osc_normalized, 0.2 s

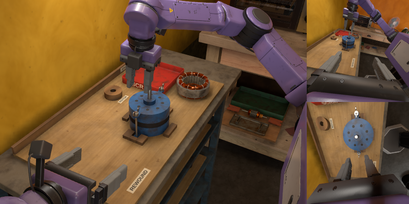R 541 -162 198, 8 -4 -100, -100 3 -8, 40. L 490 159 221, -11 -95 -28, -99 11 3, 94. Camera 243 531 682, 28 -76 -58, -93 -36 2

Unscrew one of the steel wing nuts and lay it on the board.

[0.019, 0.034, -0.123, 0.039, 0.058, -0.085, 0.15, 0.000, 0.000, 0.000, 0.000, 0.000, 0.000, -1.00]
